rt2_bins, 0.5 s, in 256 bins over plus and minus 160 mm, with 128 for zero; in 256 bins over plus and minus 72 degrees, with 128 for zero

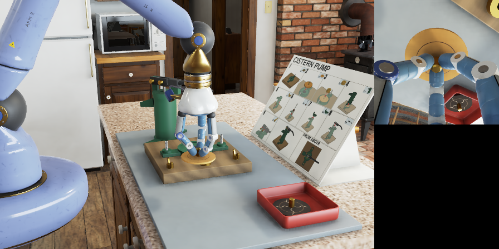R 481 -76 1030, 0 -1 -100, 100 0 0, 7, tips 0 -12 146, 10 6 146, -9 5 147. Base. Camera 193 -940 1377, 28 91 -30, 96 -29 -2

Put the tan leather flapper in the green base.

0 155 232 128 128 128 128 255 128 128 128 128 128 128 128 128 128 128 128 128
